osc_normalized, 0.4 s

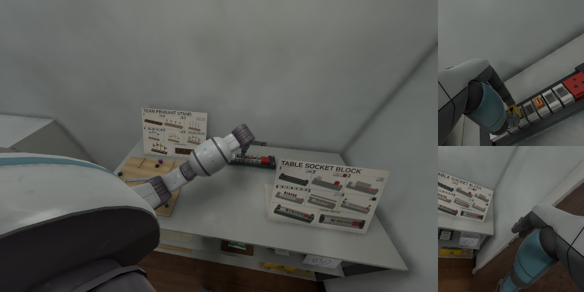R 151 -499 588, 0 0 -100, 100 0 0, 119, tips 21 -14 152, 30 130 154, 6 130 154. L 701 268 94, 0 0 -100, -89 -45 0, 5, tips 21 -40 153, 24 -74 155, 9 -56 78. Base. Head 34 44. Camera 123 46 731, 59 40 -70, 56 -83 0

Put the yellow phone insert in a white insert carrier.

[0.000, 0.000, 0.000, 0.000, 0.000, 0.000, -1.00, 0.000, 0.000, 0.000, 0.000, 0.000, 0.000, 0.000, 0.000, 0.000, 0.013, 0.011, -0.096, 0.003, -0.009, 0.047, 1.00, 0.000, 0.000, 0.000, 0.000, 0.000, 0.000, 0.000, 0.000, 0.000, 0.000, 0.000, 0.000, 0.000, 0.000]
